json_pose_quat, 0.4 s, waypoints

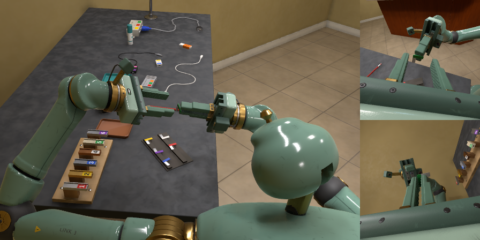R 521 229 201, -12 98 17, 26 20 -94, 7. L 495 275 226, 44 -83 -34, -89 -33 -32, 44. Camera -227 207 685, 82 3 -57, 7 -100 4
{"right": {"position": [0.521, 0.229, 0.201], "rotation": [0.763, -0.629, -0.132, -0.062], "gripper": 0.007}, "left": {"position": [0.495, 0.275, 0.226], "rotation": [0.208, 0.616, -0.539, 0.536], "gripper": 0.044}}

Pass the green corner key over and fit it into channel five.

{"right": {"position": [0.521, 0.229, 0.200], "rotation": [0.766, -0.626, -0.132, -0.062], "gripper": 0.004}, "left": {"position": [0.513, 0.246, 0.212], "rotation": [0.202, 0.622, -0.532, 0.538], "gripper": 0.036}}
